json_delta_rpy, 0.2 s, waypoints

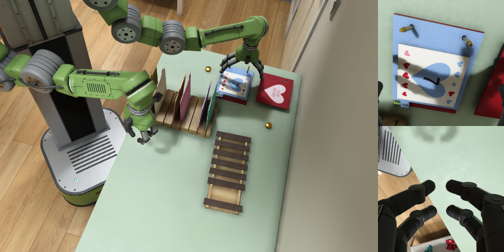R 461 132 228, -5 -2 -100, 94 35 -6, 12, tips 19 -14 147, 18 14 147, -18 14 146, -18 -14 146. L 296 672 59, -3 -1 -100, 59 81 -3, 126, tips 19 84 140, 18 -84 140, -18 -84 140, -18 85 140. Base. Camera 1005 -65 1219, -43 30 -85, 50 87 6

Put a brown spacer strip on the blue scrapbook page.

{"right": {"position": {"x": 0.4, "y": 0.1, "z": -0.2}, "rotation": {"roll": 0.0, "pitch": 0.1, "yaw": 0.0}, "grip": 0.09, "thumb": {"thumb_x": 0.0, "thumb_y": 0.4, "thumb_z": -0.5}, "index": {"index_x": 0.0, "index_y": -0.7, "index_z": -0.8}, "middle": {"middle_x": 0.0, "middle_y": -0.2, "middle_z": 0.3}, "ring": {"ring_x": 0.0, "ring_y": 0.1, "ring_z": -0.1}}, "left": {"position": {"x": 91.5, "y": -44.7, "z": 53.8}, "rotation": {"roll": -0.5, "pitch": 5.7, "yaw": 36.1}, "thumb": {"thumb_x": 0.0, "thumb_y": -3.6, "thumb_z": 1.1}, "index": {"index_x": 0.0, "index_y": 5.8, "index_z": 2.7}, "middle": {"middle_x": 0.0, "middle_y": 5.9, "middle_z": 2.7}, "ring": {"ring_x": 0.0, "ring_y": -6.6, "ring_z": 2.7}}, "base": {"forward": 0.4, "left": -0.5, "turn_left": 0.0}}
